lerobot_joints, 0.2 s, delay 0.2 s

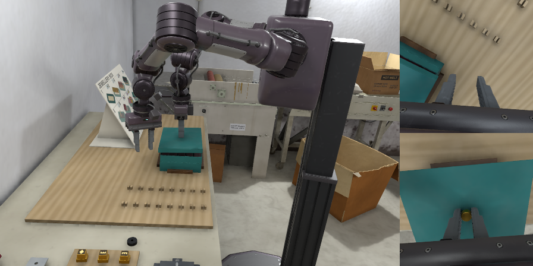R joints 97 7 -112 96 -68 8 -17, 407 30 120, -5 2 -100, 27 -96 -3, 17. L joints 106 37 -126 99 -62 9 102, 487 199 123, -1 -1 -100, 75 66 -1, 36. Torso joints 835. Base. Camera 85 1108 592, 21 -90 -38, -97 -25 6
{"right_j1.pos": 97.3, "right_j2.pos": 6.6, "right_j3.pos": -111.7, "right_j4.pos": 95.7, "right_j5.pos": -67.5, "right_j6.pos": 7.7, "right_j7.pos": -17.2, "right_grip.pos": 15, "left_j1.pos": 106.5, "left_j2.pos": 37.2, "left_j3.pos": -125.9, "left_j4.pos": 99.4, "left_j5.pos": -62.4, "left_j6.pos": 9.0, "left_j7.pos": 101.7, "left_grip.pos": 32, "t1.pos": 835.2, "forward.pos": 0.0, "left.pos": 0.0, "turn_left.pos": 0.0}

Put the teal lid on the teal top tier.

{"right_j1.pos": 97.1, "right_j2.pos": 6.6, "right_j3.pos": -111.8, "right_j4.pos": 95.5, "right_j5.pos": -67.4, "right_j6.pos": 7.5, "right_j7.pos": -17.3, "right_grip.pos": 0, "left_j1.pos": 106.5, "left_j2.pos": 37.2, "left_j3.pos": -125.9, "left_j4.pos": 99.4, "left_j5.pos": -62.4, "left_j6.pos": 9.0, "left_j7.pos": 101.7, "left_grip.pos": 32, "t1.pos": 835.2, "forward.pos": -0.1, "left.pos": -0.2, "turn_left.pos": 0.0}
